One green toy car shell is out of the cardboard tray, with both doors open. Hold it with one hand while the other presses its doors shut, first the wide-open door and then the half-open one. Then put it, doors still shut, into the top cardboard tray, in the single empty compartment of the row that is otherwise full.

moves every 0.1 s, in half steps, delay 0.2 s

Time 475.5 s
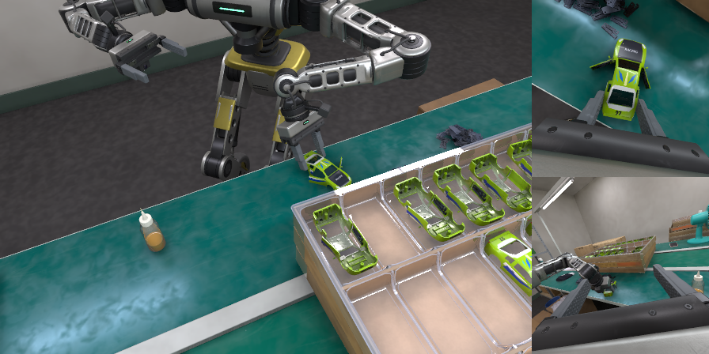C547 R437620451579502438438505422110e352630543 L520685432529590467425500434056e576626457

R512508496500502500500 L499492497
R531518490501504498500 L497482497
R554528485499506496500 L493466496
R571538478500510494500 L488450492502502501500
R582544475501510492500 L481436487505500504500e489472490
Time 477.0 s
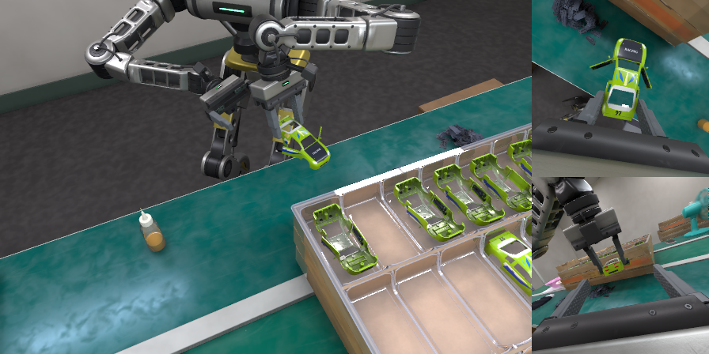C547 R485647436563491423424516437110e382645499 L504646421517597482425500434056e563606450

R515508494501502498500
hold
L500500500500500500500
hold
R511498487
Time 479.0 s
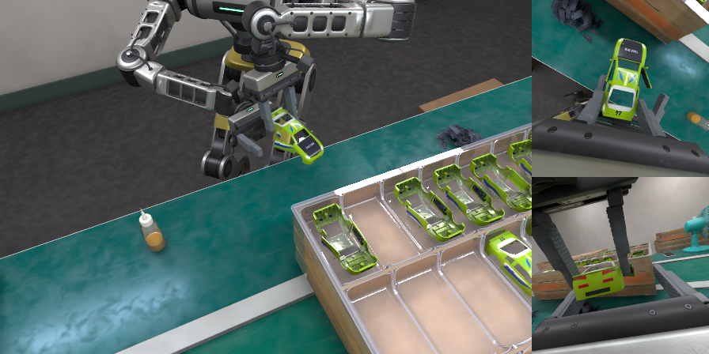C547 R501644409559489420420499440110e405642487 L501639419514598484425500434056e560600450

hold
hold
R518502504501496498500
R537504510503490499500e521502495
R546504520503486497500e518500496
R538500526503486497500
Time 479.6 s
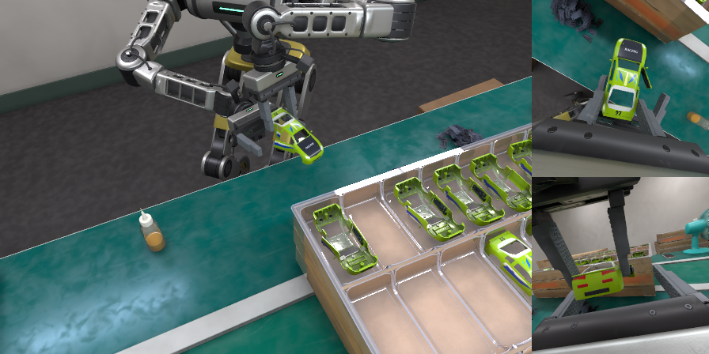C547 R502644410561489422421498439110e405641487 L501639419514598484425500434056e560600450

R529498533501488498500
R518496534501490498500
R511498525
R506500513
R490502503
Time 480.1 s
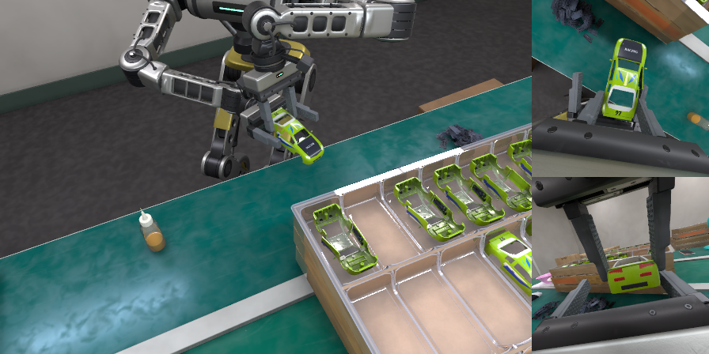C547 R510643417569489428428501431110e407642486 L501639419514598484425500434056e560600450

R472504501
R452510511500502500500
R442516529500504500500
R441518543499504502500
R445518549499504502500
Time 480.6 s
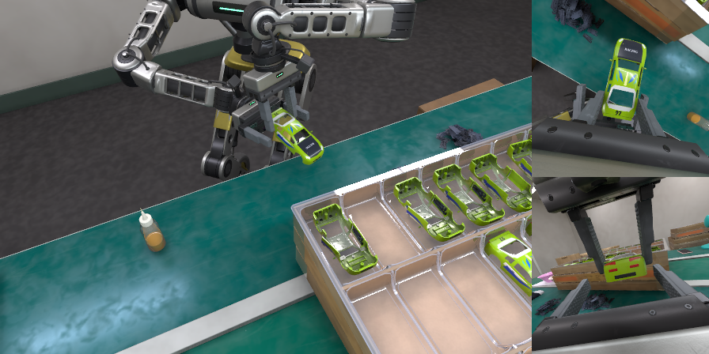C547 R503645420568489428427501431110e402642488 L501639419514598484425500434056e560600450

R454516541498506499500
R466512531
R484506516
R494502504
R500500500
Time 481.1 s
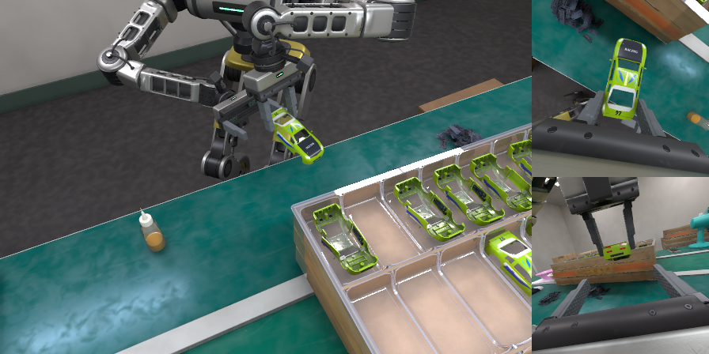C547 R491649430565489425425500434110e388645495 L501639419514598484425500434056e560600450

hold
R499498502
R494498506 L504496495498502499500
R484498509 L509492486498504499500
R476498515 L519486475497506497500
R470498519 L527482465493510496500
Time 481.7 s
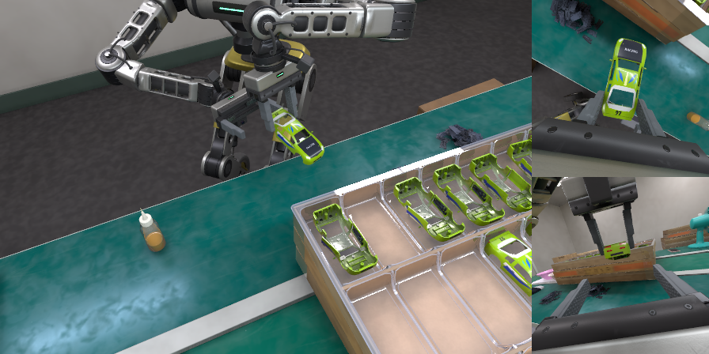C547 R490649431566489425425500434110e387646496 L501639418514598483424500435056e560600451

R464496524 L538480452491514495500
R461496527 L549482437489514494500
R456496529499500502500e457486532 L560486425489514494500
R451496532e453484537 L564490418489516494500
R454494531 L567494415489516494500
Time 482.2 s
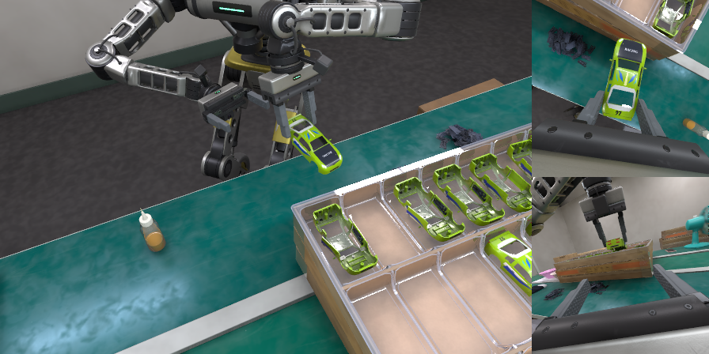C547 R480648437566489425425500434110e379645502 L511635405516596476418499443056e563600452

R459496528 L568496413489516494500e511504506
R464496524 L568496413489516494500e509502505
R468498521 L565496415489516494500e501504498
R476498515 L562504418489514494500e496508494
R482498511 L556514424489512494500e492510491
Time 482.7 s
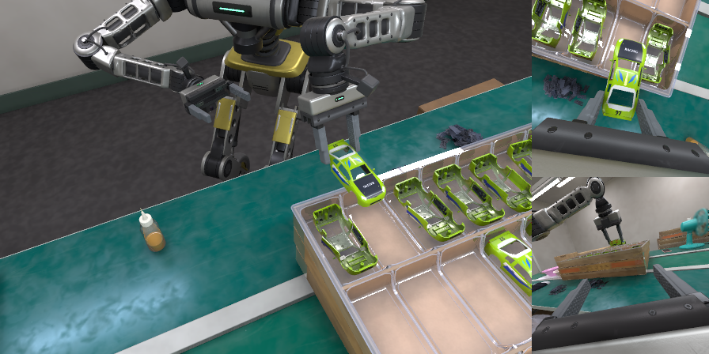C547 R469647444566489425425499434110e368642512 L529633382516592465410499456056e566602454

R489498507 L539532442493508496500e492512491
L523548459
L510558476496502499500
L505558487
L501548496
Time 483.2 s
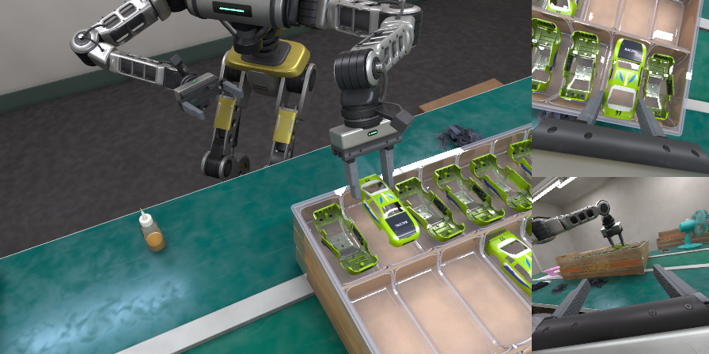C547 R466646447566489425425499434110e364642517 L540641367516590460407500463056e565605452

L499538497
L500528500
L500518500
hold
hold
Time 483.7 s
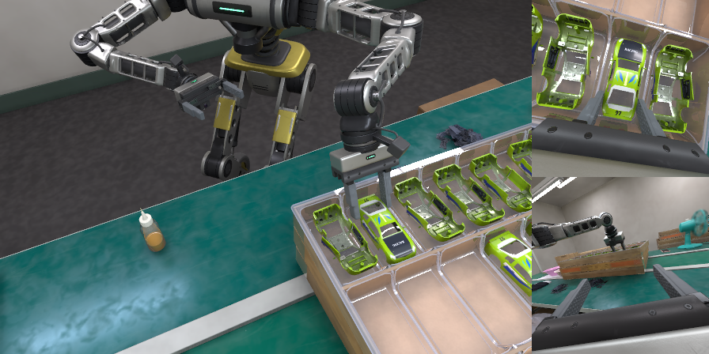C547 R466647446566489425425499434110e364642517 L541652366516589459407500464056e566610451

L500502500500500500510
L500502500500500500508
hold
hold
L500496500
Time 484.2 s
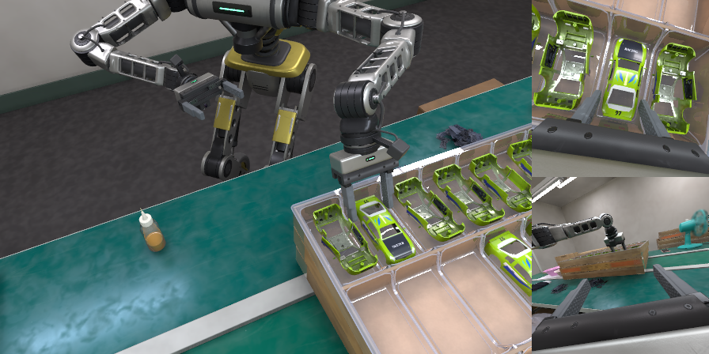C547 R466647446566489425425499434110e364642517 L541653366516590459407500464064e566610451

L500484500
L500468500
L499448502
L496432505500500500506
L488428530496500499500
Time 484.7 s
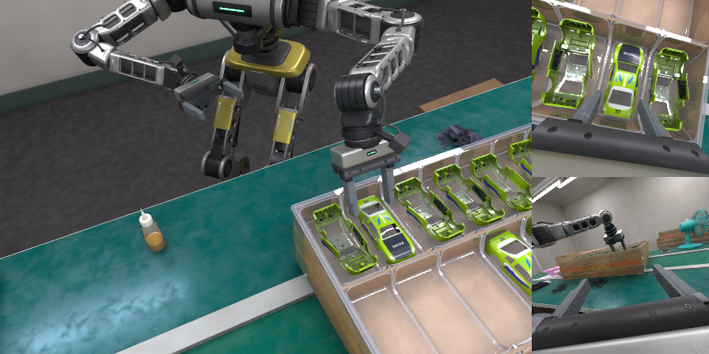C547 R466646447566489425425499434110e364642517 L541648366516590459407500463064e566609451

L479436554491500497513e529476525
L477448568487500495500
L475460567489500494503
L479472554491500495500
L484480539494500498500
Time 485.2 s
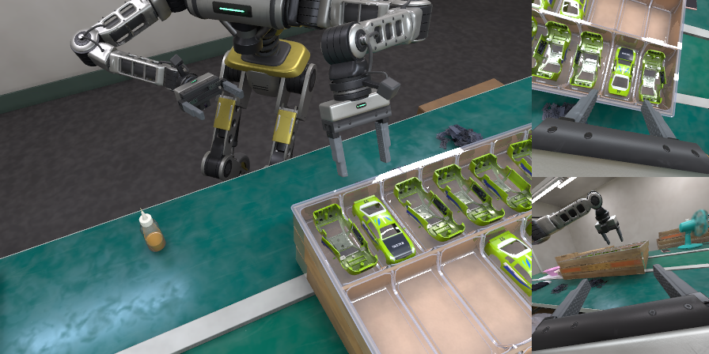C547 R466646447566489425425499434110e364642517 L536631377518586452407500464080e570604456

L493490521
L497498508500498500500
hold
hold
hold
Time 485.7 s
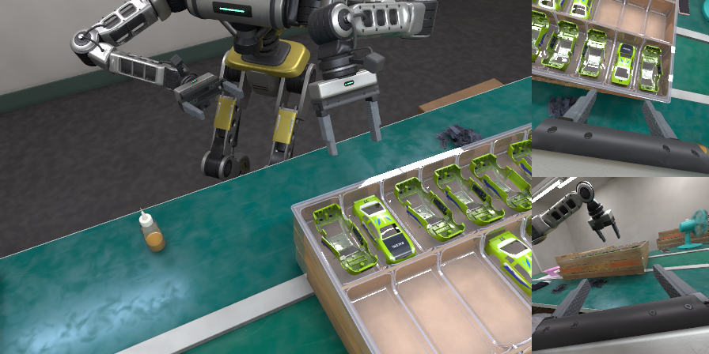C547 R466646446566489425425499434110e364642517 L534628384520584449407500463080e574603459

hold
hold
hold
hold
hold
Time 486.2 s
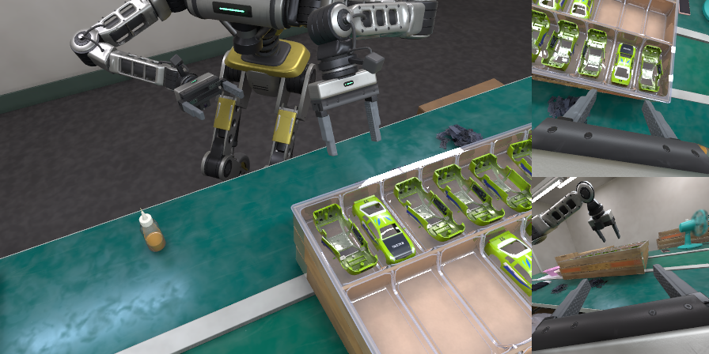C547 R466646447566489425425499434110e364642517 L534628384520584449407500463080e574603458

hold
hold
hold
hold
hold
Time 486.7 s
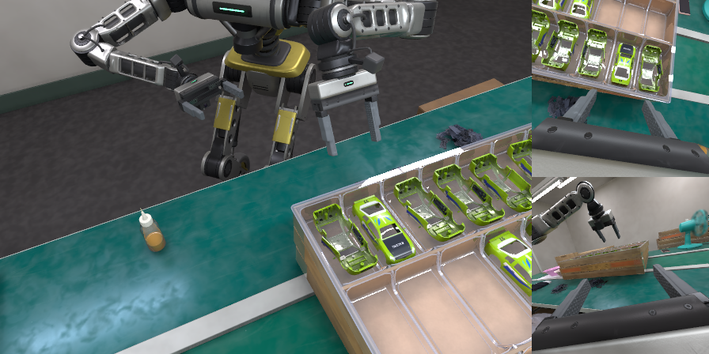C547 R466646447566489425425499434110e364642517 L534628384520584449407500463080e574603458

done
